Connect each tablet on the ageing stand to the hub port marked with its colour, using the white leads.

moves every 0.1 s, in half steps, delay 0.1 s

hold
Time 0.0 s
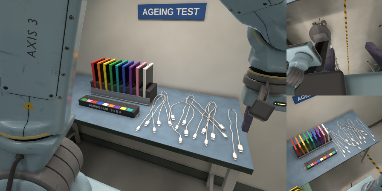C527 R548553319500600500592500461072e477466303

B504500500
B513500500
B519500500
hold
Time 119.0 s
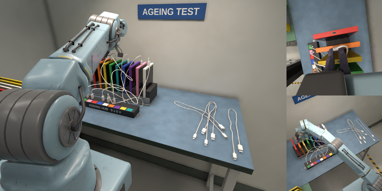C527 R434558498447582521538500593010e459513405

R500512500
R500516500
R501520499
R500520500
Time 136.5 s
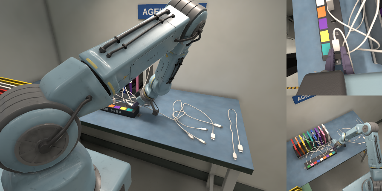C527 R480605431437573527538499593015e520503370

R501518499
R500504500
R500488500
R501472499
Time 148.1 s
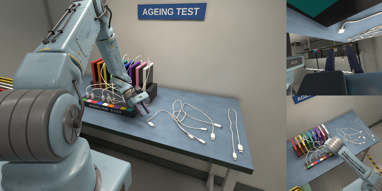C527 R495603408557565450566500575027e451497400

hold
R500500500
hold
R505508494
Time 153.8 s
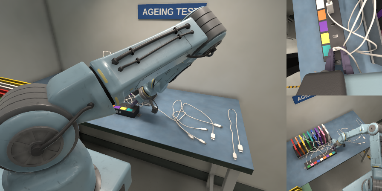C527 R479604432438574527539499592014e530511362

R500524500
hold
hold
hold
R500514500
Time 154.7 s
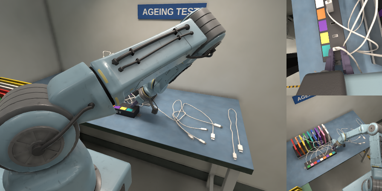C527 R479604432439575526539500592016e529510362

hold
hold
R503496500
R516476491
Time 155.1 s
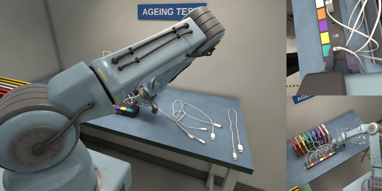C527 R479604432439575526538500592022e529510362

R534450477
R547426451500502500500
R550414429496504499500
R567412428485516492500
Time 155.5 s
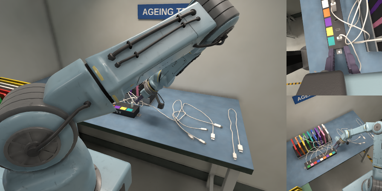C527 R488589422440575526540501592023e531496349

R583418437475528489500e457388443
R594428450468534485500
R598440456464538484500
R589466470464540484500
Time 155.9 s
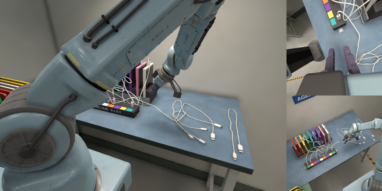C527 R507573410454586521562513578023e521475340

R581488479462542482500
R576506485464542481500
R572516489464540481500
R567526491462540482500
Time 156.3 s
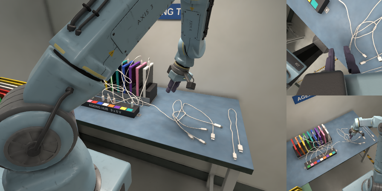C527 R524573406471595509584521550023e513470347

R565534494461542481500
R561540495462540479500
R559544497462540479500
R558546498464540481500
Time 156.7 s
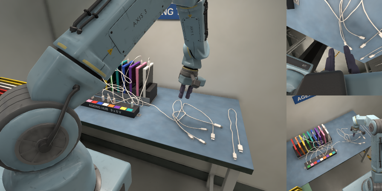C527 R537581405483598489597518517023e510477360

R557546500464542481500
R552542499465538482500
R547538499468534482500
R537532498475528486500
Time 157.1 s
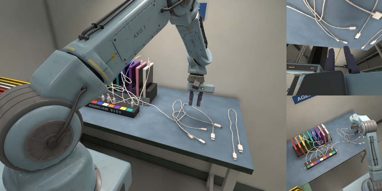C527 R549590404490594468599506485023e510492374

R525524499481520491500
R514512499490510496500
R504504501497502497500
hold
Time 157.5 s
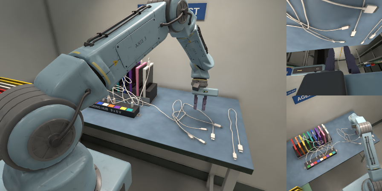C527 R552593404490591461597500475023e510498378

hold
R506500500496488499500
R511502499490476496500
R516502501484462494500
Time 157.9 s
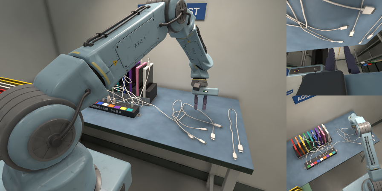C527 R553593404495590457599497484023e509499379

R521502500480452493500
R524502500478450491500
R526504501480450490500
R526504501478448488500
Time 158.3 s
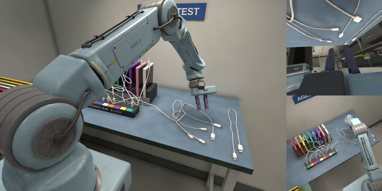C527 R558593404519582446597491521023e504502385

R524506503478448491500
R524506503478450491500
R524508503478450491500
R523510504480450490500
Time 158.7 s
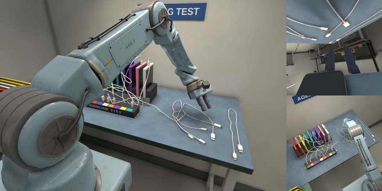C527 R564595405545571446581492557023e498504389

R524514506480450490500
R523516507480452490500
R519518506481456491500
R513530504487468494500
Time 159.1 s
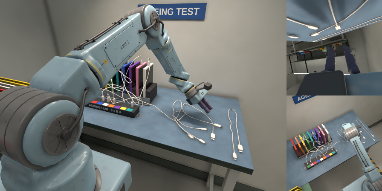C527 R569598406568559456555498583023e492507394

R509538502494482497500
R504530501497492500500
hold
hold
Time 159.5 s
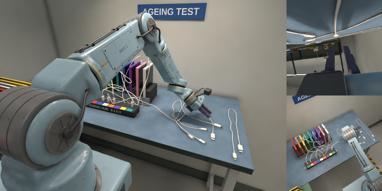C527 R570604406572557461548500588023e491512396

hold
R510508495500502500500
R519514488500506500500
R530522481500508500500
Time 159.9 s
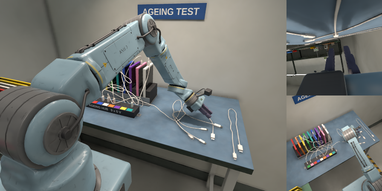C527 R572605405571557459550500587023e493514396

R533526481500508500500
R530532484500508500500
R523534486500506500500
R514528491
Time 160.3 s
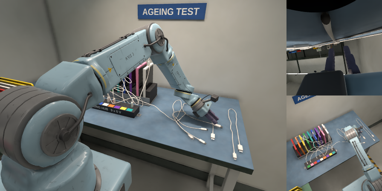C527 R578612401568557455555500584023e499521394

R505520497
hold
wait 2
R500502500500500500477
hold
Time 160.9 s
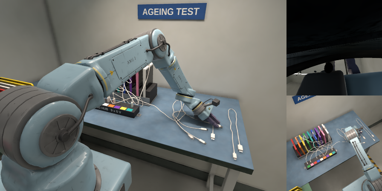C527 R579614401568557455555500584022e500524394

hold
hold
hold
hold
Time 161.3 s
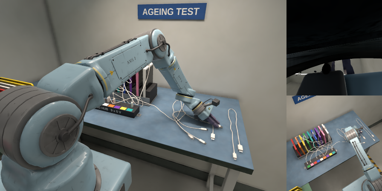C527 R579614401569557455555500584015e500524394

hold
hold
R496472496
R487444491502500504500
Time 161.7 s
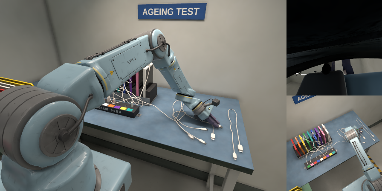C527 R578613401568557455555500584014e499522394

R458422487509500514500e475394483
R427420483514498526500e473368468
R399436484519496539500e483358444
R382460485524496548500
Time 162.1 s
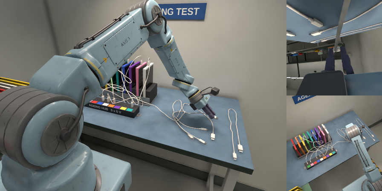C527 R564597398558573463553501585014e494495387

R373470489527496551500
R366470490528496552500
R368472492528496552500
R369472496527496554500
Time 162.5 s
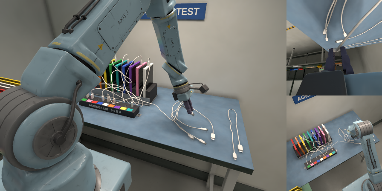C527 R536590395528594481548503587014e497474369

R366474503527496554500
R366478512528496552500
R365484524528496552500
R365490537528494552500
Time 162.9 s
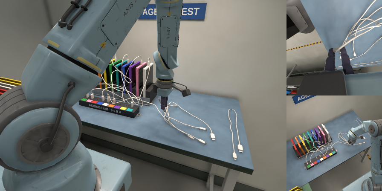C527 R507586398491600501544503590014e505467352

R367504558525494550500
R380516577522496544500
R392526594519498539500
R402534600517498534500
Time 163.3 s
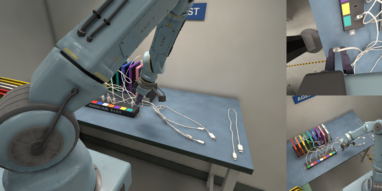C527 R481588413460590516540501592014e517480354

R429542603514498526500
R459548600509500516500
R484542577506500508500
R498530550
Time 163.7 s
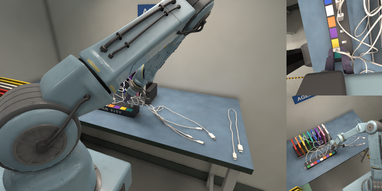C527 R471597432448583521538500592014e521498367

R504514525
R502506510
hold
R500500500
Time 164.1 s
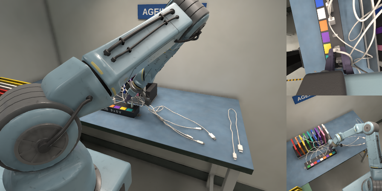C527 R471599435448582522538499592014e521501369

hold
hold
hold
hold
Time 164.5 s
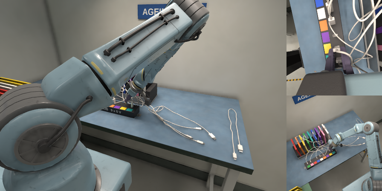C527 R471599435448582522538500592014e521501369

hold
hold
hold
hold
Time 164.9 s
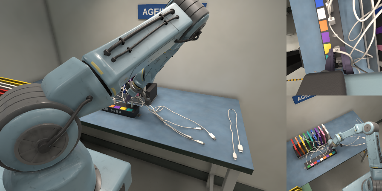C527 R471599435448582522538500592014e521501369

R497506500499500501500
R496512499500502503500
R497514500
R500512500
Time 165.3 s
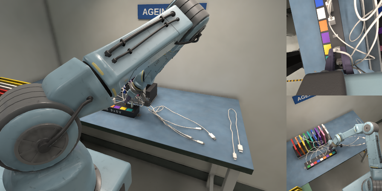C527 R471601435447582522539500592014e521503369

R500510500
R500510500
R500512500
R500514500
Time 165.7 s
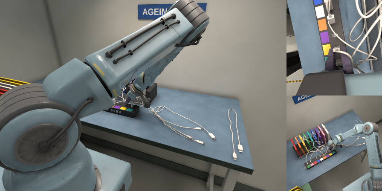C527 R471602435447582523539500592014e522504369

R500514500
hold
hold
hold
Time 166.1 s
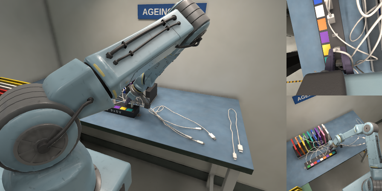C527 R471603435447581523539500592014e522505369

R500516500
R500520500
R500524500
R500522500
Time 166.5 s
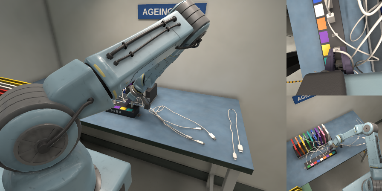C527 R471604435447581523539500592015e522506370

R500522500
hold
hold
R500514500
R500506500
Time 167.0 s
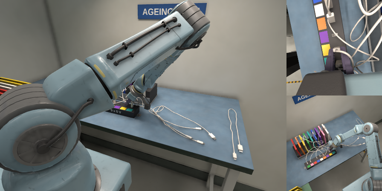C527 R471604435446581523539499592014e522506370

R500502500
R500500500497500500510
R500500500497500500508
hold
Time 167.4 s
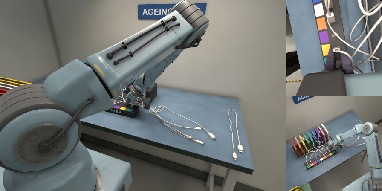C527 R471604435447582522539501592020e522506370

hold
R503494500
R515474492
R529448480
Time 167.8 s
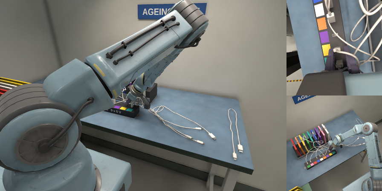C527 R471603435447582522539501592022e522504369

R539422454
R541412430498502496500
R560426409489506485500
R578448401477510474500
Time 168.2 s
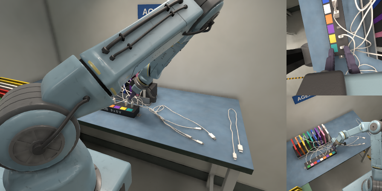C527 R480587423450584521540501592023e523486353

R590468403470512468500
R597476404465514464500
R600482415464516459500
R600488431462516458500
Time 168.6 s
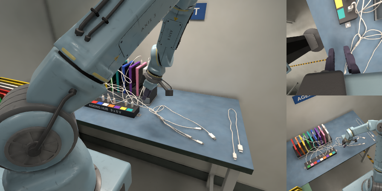C527 R500580403474596505551509586023e509468347

R595494451462514458500
R594500467464516457500
R590508484464516457500
R588512498464516457500
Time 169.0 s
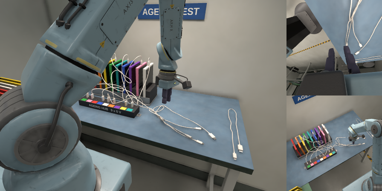C527 R520579393503598481564513576023e500466357

R584518511464514457500
R583520518464514457500
R581522524464516457500
R579520525464516457500
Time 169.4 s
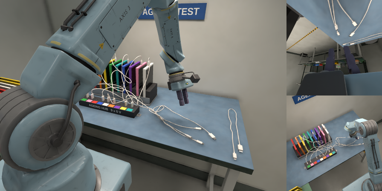C527 R538582395527585455576510564023e496480375

R574520526465514458500
R565522526468512463500
R545532519477508474500
R526542510488504484500
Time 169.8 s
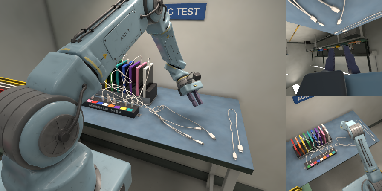C527 R553587400541562433584502554023e494501390

R513530504494502492500
hold
hold
hold
